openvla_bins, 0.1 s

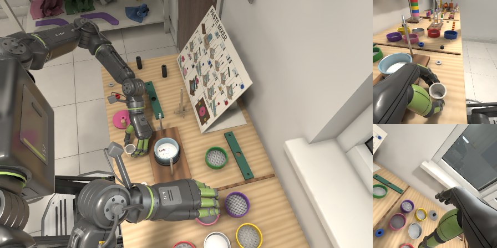R 0 173 592, 17 48 86, 95 -31 -1, 96, tips 15 -12 123, 21 106 124, 4 106 125, -13 107 122, -28 104 102. L -202 91 978, -42 79 44, -71 -59 39, 32, tips 16 -24 124, 24 -72 126, 7 -71 125, -10 -43 56, -22 -42 51. Base. Camera 916, 2 -53 -85

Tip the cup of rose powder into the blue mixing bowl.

128 128 128 128 128 128 255 128 128 128 128 128 128 128 128 128 128 128 128 128 128 128 128 128 128 128 128 128 47 128 128 128 128 128 128 128 128 128 128 128 128 128 128 128 128 128 128
